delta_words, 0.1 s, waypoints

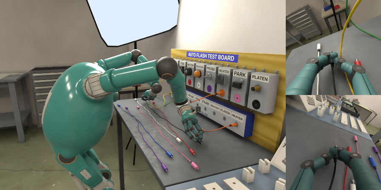R 249 426 832, 22 53 -82, -81 -36 -45, 0, tips 0 -5 142, 12 -2 142, -12 17 147. L 21 426 1507, -29 54 79, 93 36 10, 0, tips 0 5 143, 12 3 143, -12 -15 147. Base. Camera 462, 0 25 97, 100 2 0

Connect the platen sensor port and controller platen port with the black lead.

R left 38 up 28 away 3 tipnear 1 tipright 1t500507497i500498499m500486495 L left 24 up 29 near 23 tipaway 1t500490496i500505498m500516494 B500501500
